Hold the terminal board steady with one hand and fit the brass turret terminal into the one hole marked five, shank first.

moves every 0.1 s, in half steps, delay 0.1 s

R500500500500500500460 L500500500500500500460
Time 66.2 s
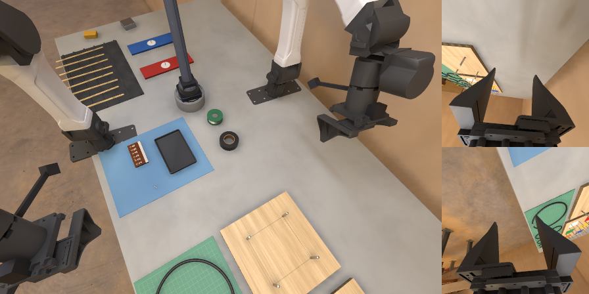C561 R437617261534592482590474534075 L581619323514591461594500534075

R500508514506490497460 L476484501499510501460
R496522537514474495460 L439460502497528503472
R495534556522460491460 L397440501494548505500
R496540572526450487472 L354424494489566505500
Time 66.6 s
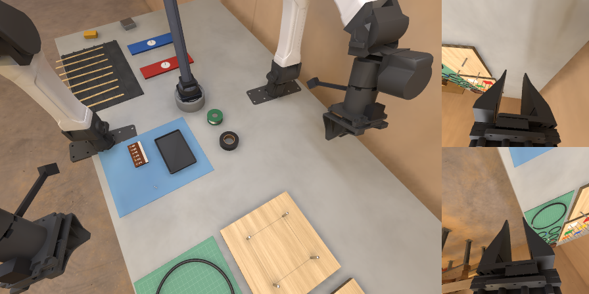C561 R437617262534592483589474537018 L578618323512591461595500530034

R495546582529446484500 L327426482484578507500
R495542585527446480500 L310446473486584508500
R498536582523446475500 L298468473488588508500
R499532578521448472500 L291480477490590507500
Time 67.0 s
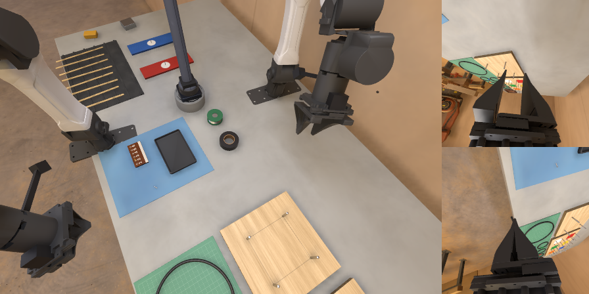C561 R436622270540592500579466551000 L554609319494588453600503493034

R502528575521450469500 L290490478488592508500
R505526572518452467500 L286496477484594509500
R508524570515456464500 L286500477481594512500
R508522570514458462500 L284508478480594514500
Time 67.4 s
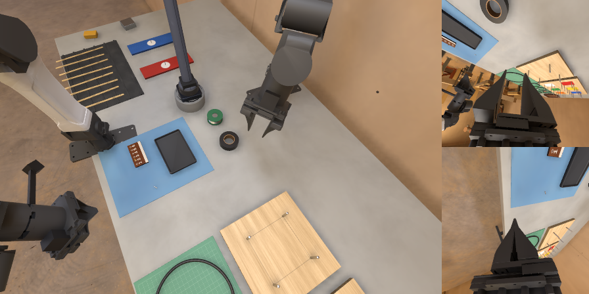C561 R436626279547587516562454563000 L525610319473587460587505451034

R509518568512462461500 L286516479480594516500
R509516565511464459500 L287524484480594516500
R511514564508468456500 L291532488481594518500
R512512563507470455500 L294540491482594519500
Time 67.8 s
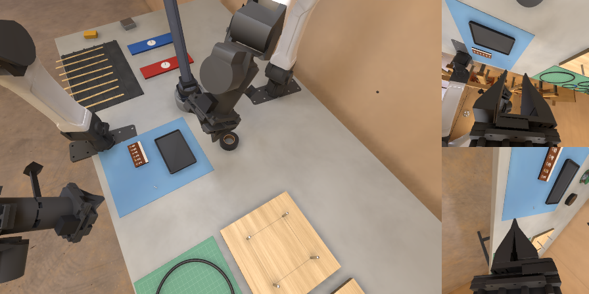C561 R436629287555578529544444570000 L497614319455585472559505419034

R514510561507474455500 L299546494484592521500
R515508557506478456500 L305550497485590519500
R514506553505482459500 L317552502490584518500
R513504548505486462500 L336554506492576515500
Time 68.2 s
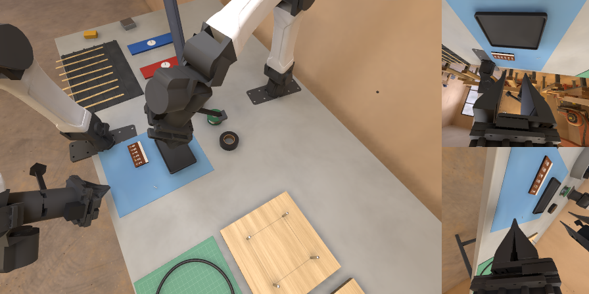C561 R437631294563568537526436573000 L472622319443581490523504403034

R511502541505490465500 L357548508495566513500
R510500537505494470500 L378544508497556511500
R509500530505496476500 L404536506497544511500
R508498526505498482500 L429528506500532508500
